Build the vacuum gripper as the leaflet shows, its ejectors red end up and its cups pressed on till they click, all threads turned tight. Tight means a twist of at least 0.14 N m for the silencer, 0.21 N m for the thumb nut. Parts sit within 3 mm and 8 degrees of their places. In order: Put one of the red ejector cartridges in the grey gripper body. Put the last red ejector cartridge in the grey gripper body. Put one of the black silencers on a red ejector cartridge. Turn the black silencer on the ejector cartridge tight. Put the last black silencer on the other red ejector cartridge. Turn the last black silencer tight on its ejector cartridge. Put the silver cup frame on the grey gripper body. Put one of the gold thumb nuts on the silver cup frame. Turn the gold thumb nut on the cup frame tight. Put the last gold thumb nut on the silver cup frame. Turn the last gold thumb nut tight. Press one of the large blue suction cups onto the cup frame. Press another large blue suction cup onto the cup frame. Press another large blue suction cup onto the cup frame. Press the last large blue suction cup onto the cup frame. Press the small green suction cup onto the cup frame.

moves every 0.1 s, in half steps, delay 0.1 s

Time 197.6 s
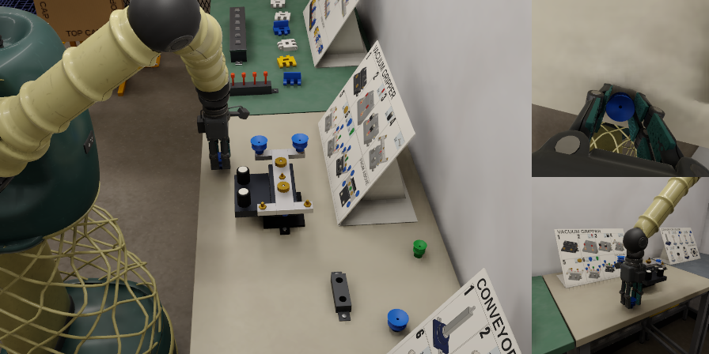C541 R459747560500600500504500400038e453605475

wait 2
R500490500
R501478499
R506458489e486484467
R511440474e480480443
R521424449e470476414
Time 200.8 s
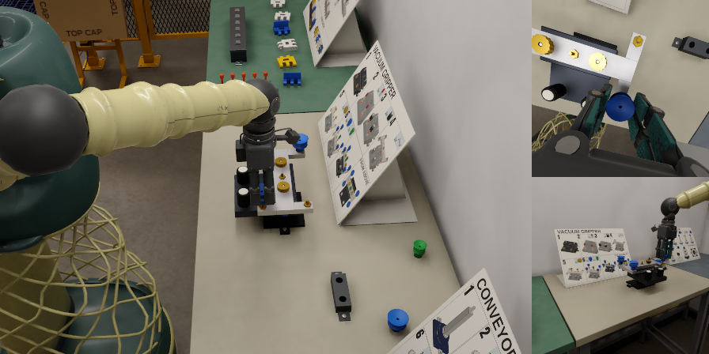C541 R488716491499600500504500400038e423609403

R501508501
R501510501
R499510501
R499510501
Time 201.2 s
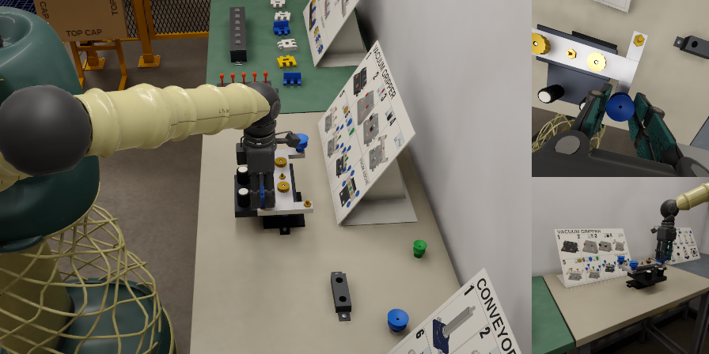C541 R488718491499600500504500400038e423609403

R500510500
R500510500
R500514500
R500518500
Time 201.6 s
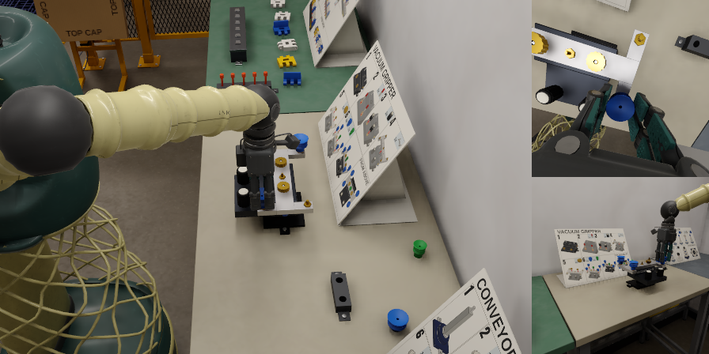C541 R488719491500600500504500400038e424609404

R500522500
R500526500e510514499
R501500501e500498500
hold
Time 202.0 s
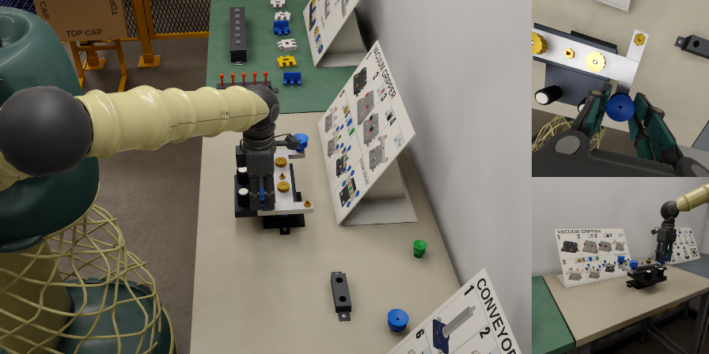C541 R488719491500600500504500400038e424610404

hold
hold
hold
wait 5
R500500500500500500516
